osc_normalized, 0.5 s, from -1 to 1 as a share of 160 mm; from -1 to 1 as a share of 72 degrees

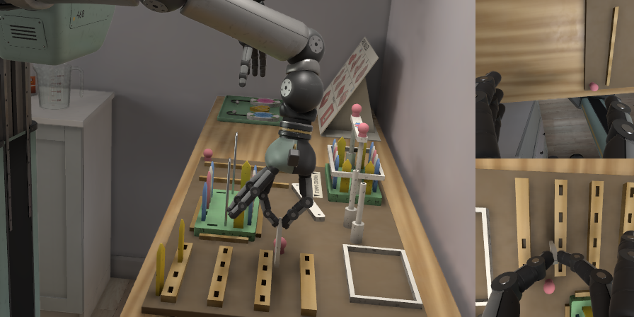R 640 -281 127, -3 -28 -96, -96 -24 10, 0, tips 0 -10 144, 23 88 141, 0 9 146, -23 89 139. L 407 426 228, 0 0 -100, 0 -100 0, 126, tips 0 76 145, 23 -74 147, 0 -74 147, -23 -74 147. Base. Camera 817 -1439 631, -21 92 -32, 97 24 7

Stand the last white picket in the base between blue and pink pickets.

[-0.075, 0.330, 0.544, 0.000, -0.004, -0.017, 1.00, 0.000, 0.000, 0.000, 0.000, -0.007, 0.004, 0.000, 0.000, 0.000, 0.000, -0.059, 0.029, -0.001, 0.000, 0.000, 0.000, 0.000, 0.000, -1.00, 0.000, 0.000, 0.000, 0.000, 0.000, 0.000, 0.000, 0.000, 0.000, 0.000, 0.000, 0.000, 0.000, 0.000, 0.000]
